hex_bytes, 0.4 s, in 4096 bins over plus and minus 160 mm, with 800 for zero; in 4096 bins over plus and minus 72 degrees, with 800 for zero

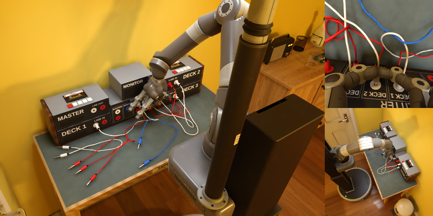R -9 906 1134, -11 99 13, -78 0 -62, 0, tips 0 -12 158, 30 119 162, 0 7 160, -30 121 160. Camera 996, 3 63 78, 100 -4 0

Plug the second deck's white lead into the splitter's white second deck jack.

76E7EB80E8047F8803FFF8008297F38007878518007D17E580078084D
